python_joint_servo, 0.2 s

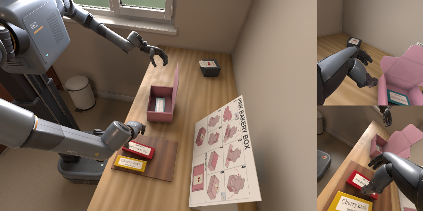R joints 81 81 -129 100 -9 26 67, 473 -264 952, 0 0 -100, 30 95 0, 70, tips 16 3 124, 27 90 125, 6 90 124, -16 90 121. L joints -2 57 -28 111 14 -20 105, 579 230 1022, 36 -74 -57, -89 -45 0, 55, tips 16 -11 124, 27 -83 125, 6 -83 125, -16 -83 121. Torso joints 798. Base. Camera 587 -649 1605, 0 67 -74, 100 4 3
right.servo_j([1.412, 1.413, -2.251, 1.745, -0.150, 0.455, 1.170])
right.gripper.move(0.070)
right.move_thumb(0.016, 0.003, 0.124)
right.move_index(0.027, 0.090, 0.125)
right.move_middle(0.006, 0.090, 0.124)
right.move_ring(-0.016, 0.090, 0.121)
left.servo_j([-0.031, 0.993, -0.488, 1.945, 0.252, -0.346, 1.830])
left.gripper.move(0.055)
left.move_thumb(0.016, -0.011, 0.124)
left.move_index(0.027, -0.083, 0.125)
left.move_middle(0.006, -0.083, 0.125)
left.move_ring(-0.016, -0.083, 0.121)
torso.move(0.798)
base.move(0.000, 0.000, 0.000)

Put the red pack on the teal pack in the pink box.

right.servo_j([1.413, 1.409, -2.252, 1.741, -0.148, 0.455, 1.173])
left.move_index(0.027, -0.082, 0.125)
